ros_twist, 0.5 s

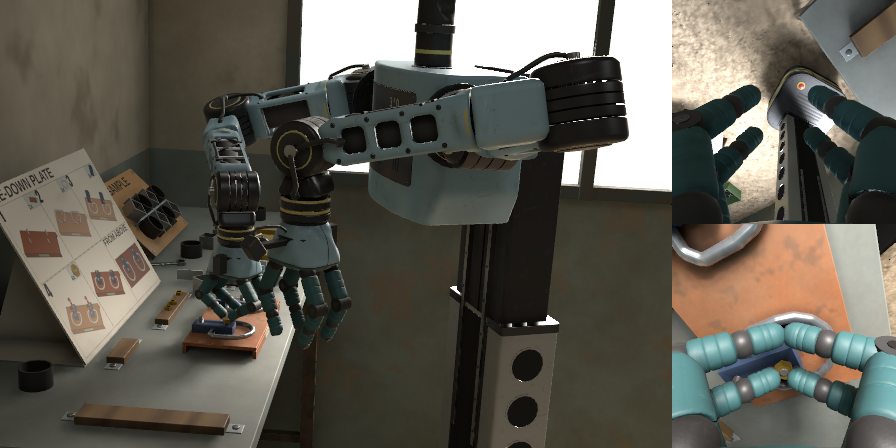R 354 -58 35, 0 0 -100, -71 71 0, 0, tips 19 -7 109, 19 7 109, -19 10 110, -19 -11 110. L 340 337 171, 0 1 -100, 47 -88 -1, 33, tips 19 25 131, 19 -25 131, -19 -25 131, -19 25 131. Base. Camera 591 1291 546, -28 -93 -24, -96 28 4

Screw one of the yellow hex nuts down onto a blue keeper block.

right_twist: {linear: {x: 0.000, y: 0.040, z: -0.002}, angular: {x: 0.00, y: 0.00, z: -2.24}}
right_gripper: {position: 0.000}
right_thumb: {thumb_x: 0.000, thumb_y: 0.008, thumb_z: -0.005}
right_index: {index_x: 0.000, index_y: -0.008, index_z: -0.004}
right_middle: {middle_x: 0.000, middle_y: -0.008, middle_z: -0.006}
right_ring: {ring_x: 0.000, ring_y: 0.007, ring_z: -0.006}
left_twist: {linear: {x: 0.000, y: 0.000, z: 0.000}, angular: {x: 0.00, y: 0.00, z: 0.00}}
left_gripper: {position: 0.033}
left_thumb: {thumb_x: 0.000, thumb_y: 0.000, thumb_z: 0.000}
left_index: {index_x: 0.000, index_y: 0.000, index_z: 0.000}
left_middle: {middle_x: 0.000, middle_y: 0.000, middle_z: 0.000}
left_ring: {ring_x: 0.000, ring_y: 0.000, ring_z: 0.000}
cmd_vel: {linear: {x: 0.000, y: 0.000}, angular: {z: 0.000}}
